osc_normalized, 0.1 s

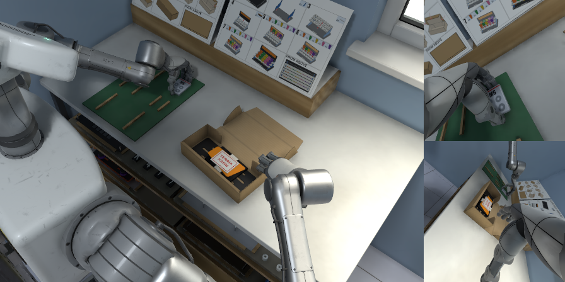R 557 -193 897, 34 1 -94, 11 99 5, 104, tips 7 -26 126, 25 129 124, 7 129 125, -12 129 121. L 690 378 802, 4 -6 -100, -98 -18 -3, 71, tips 11 -3 134, 25 -90 135, 7 -91 135, -11 -90 131. Base. Camera -24 -508 1854, 45 45 -77, 72 -69 1

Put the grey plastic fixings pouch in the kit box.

[0.000, 0.000, 0.000, 0.000, 0.000, 0.000, -1.00, 0.000, 0.000, 0.000, 0.000, 0.000, 0.000, 0.000, 0.000, 0.000, 0.000, 0.000, 0.000, 0.003, 0.002, 0.034, 0.001, -0.003, 0.006, -0.04, 0.000, 0.000, 0.000, 0.000, 0.000, 0.000, 0.000, 0.000, 0.000, 0.000, 0.000, 0.000, 0.000, 0.000, 0.000]
